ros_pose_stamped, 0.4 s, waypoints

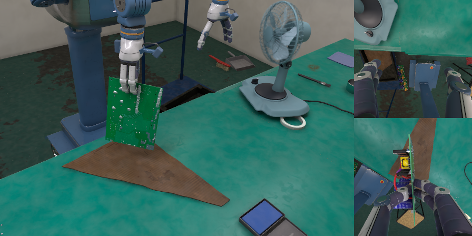R 691 -212 250, 6 -8 -100, 66 -74 10, 0, tips 0 -6 144, 12 6 146, -12 6 146. L 583 223 252, 0 0 -100, 0 -100 0, 126, tips 0 75 145, 12 -74 147, -12 -74 147. Camera 1344 -607 713, -60 53 -60, 63 78 5
right_pose: {position: {x: 0.6912, y: -0.2117, z: 0.2502}, orientation: {x: 0.933, y: 0.356, z: 0.013, w: 0.047}}
right_gripper: {position: 0.0000}
right_thumb: {thumb_x: 0.0000, thumb_y: -0.0061, thumb_z: 0.1437}
right_index: {index_x: 0.0115, index_y: 0.0063, index_z: 0.1463}
right_middle: {middle_x: -0.0115, middle_y: 0.0064, middle_z: 0.1457}
left_pose: {position: {x: 0.5831, y: 0.2235, z: 0.2518}, orientation: {x: -1.000, y: 0.000, z: 0.001, w: 0.000}}
left_gripper: {position: 0.1261}
left_thumb: {thumb_x: 0.0000, thumb_y: 0.0752, thumb_z: 0.1454}
left_index: {index_x: 0.0115, index_y: -0.0741, index_z: 0.1465}
left_middle: {middle_x: -0.0115, middle_y: -0.0741, middle_z: 0.1465}

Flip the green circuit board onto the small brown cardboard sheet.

right_pose: {position: {x: 0.6894, y: -0.2203, z: 0.2532}, orientation: {x: 0.974, y: 0.224, z: -0.011, w: -0.012}}
right_thumb: {thumb_x: 0.0000, thumb_y: 0.0209, thumb_z: 0.1257}
right_index: {index_x: 0.0115, index_y: -0.0149, index_z: 0.1337}
right_middle: {middle_x: -0.0115, middle_y: -0.0136, middle_z: 0.1357}
left_pose: {position: {x: 0.5819, y: 0.2239, z: 0.2526}, orientation: {x: -1.000, y: 0.000, z: 0.000, w: 0.000}}
